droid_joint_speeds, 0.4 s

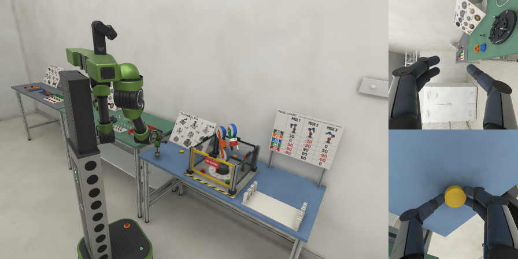R joints -45 27 47 18 -37 153, 487 213 807, 0 0 -100, -48 -88 0, 29, tips 0 -21 144, 12 25 146, -12 25 146. L joints 77 -17 140 0 -77 0, 181 661 1175, 22 97 -7, -2 -7 -100, 49, tips 0 34 146, 12 -33 146, -12 -32 146. Torso joints 734. Base. Camera -379 -1315 1842, 58 70 -41, 79 -61 6

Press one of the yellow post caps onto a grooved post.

[0.00, -0.04, 0.19, -0.05, -0.14, 0.06, 0.89, 0.000, 0.000, 0.000, 0.000, 0.000, -0.003, 0.000, 0.000, 0.000, 0.00, 0.00, 0.00, 0.00, 0.00, 0.00, 0.61, 0.000, 0.000, 0.000, 0.000, 0.000, 0.000, 0.000, 0.000, 0.000, 0.000, 0.000, 0.000, 0.000]
